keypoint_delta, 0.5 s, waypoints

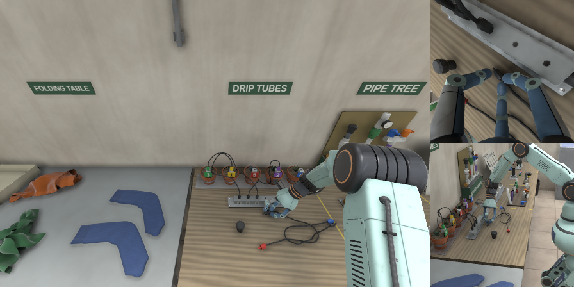R 269 704 437, -47 88 1, 88 47 -4, 18, tips 0 -30 147, 9 4 145, -10 5 146. Base. Camera 1550, 0 58 82, 100 0 0

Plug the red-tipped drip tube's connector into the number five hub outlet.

R500500500513506499487492500t500496500i494497498m508497497 B499500500
